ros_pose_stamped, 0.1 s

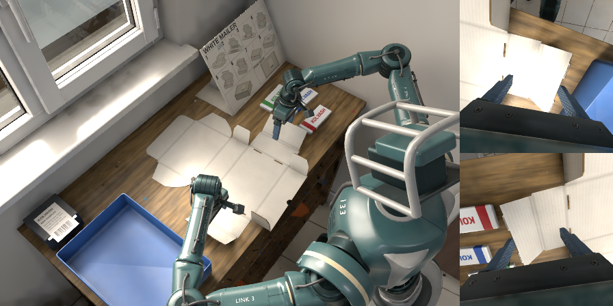R 472 -221 66, 0 9 -100, -11 99 9, 92. L 422 197 67, 2 -9 -100, -12 99 -9, 92. Base. Camera 16 599 1185, 38 -45 -81, -76 -65 0
right_pose: {position: {x: 0.4716, y: -0.2210, z: 0.0664}, orientation: {x: -0.054, y: 0.998, z: 0.044, w: 0.002}}
right_gripper: {position: 0.0916}
left_pose: {position: {x: 0.4223, y: 0.1970, z: 0.0669}, orientation: {x: -0.059, y: 0.997, z: -0.043, w: 0.007}}
left_gripper: {position: 0.0915}
base: {forward: 0.0000, left: 0.0000, turn_left: 0.000}

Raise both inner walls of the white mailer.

right_pose: {position: {x: 0.4680, y: -0.1914, z: 0.0823}, orientation: {x: -0.058, y: 0.995, z: 0.075, w: -0.003}}
right_gripper: {position: 0.0901}
left_pose: {position: {x: 0.4253, y: 0.1681, z: 0.0828}, orientation: {x: -0.059, y: 0.995, z: -0.077, w: 0.008}}
left_gripper: {position: 0.0902}
base: {forward: -0.0002, left: 0.0001, turn_left: 0.000}
